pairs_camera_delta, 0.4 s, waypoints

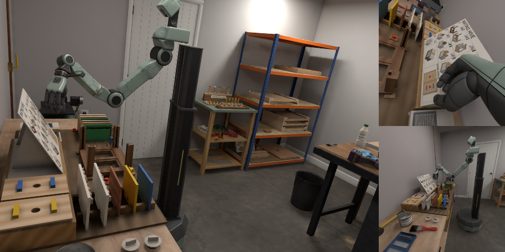R -677 -92 1412, -15 94 29, 2 30 -95, 19, tips 20 37 149, 27 75 150, 5 75 150, -16 76 146. Base. Camera 679, 15 -94 -29

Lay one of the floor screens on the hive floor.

position x=-93 y=+85 z=+94 rotation rx=+4.1 ry=-23.6 rz=-7.6 grip=+1 thumb thumb_x=+0 thumb_y=+0 thumb_z=+0 index index_x=+0 index_y=+0 index_z=+0 middle middle_x=+0 middle_y=+0 middle_z=+0 ring ring_x=+0 ring_y=+0 ring_z=+0 | base forward=+0 left=+0 turn_left=+0.0
